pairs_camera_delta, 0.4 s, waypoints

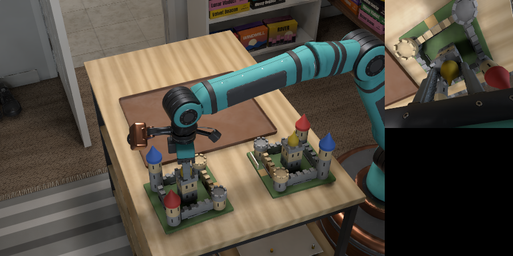R -18 114 1445, 3 75 66, 10 66 -75, 44. Camera 1165, -4 -75 -66

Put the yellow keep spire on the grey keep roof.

position x=+8 y=-45 z=-39 rotation rx=-0.4 ry=-0.1 rz=+0.1 grip=+30
